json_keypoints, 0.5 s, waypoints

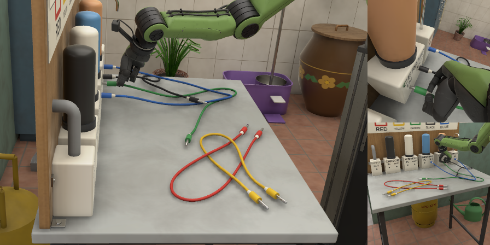R 507 -538 820, 37 -6 -93, -65 -73 -21, 0, tips 17 36 106, 19 53 108, 6 44 63, -10 43 56. Base. Camera 1357 443 1317, -69 -59 -41, -68 73 9
{"arm": {"points": [463.2, -530.9, 931.5, 513.9, -531.2, 822.3, 500.8, -545.8, 818.1], "thumb": [17.2, 36.1, 106.2], "index": [19.2, 52.7, 108.0], "middle": [6.4, 44.5, 63.0], "ring": [-10.0, 42.6, 56.0]}, "base": [0.0, 0.0, 0.000]}

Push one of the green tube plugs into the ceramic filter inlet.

{"arm": {"points": [470.0, -540.6, 928.3, 530.8, -545.1, 824.4, 517.8, -559.5, 819.4], "thumb": [19.4, 52.5, 96.5], "index": [22.2, 36.7, 96.8], "middle": [6.4, 44.0, 63.6], "ring": [-10.0, 42.1, 56.2]}}
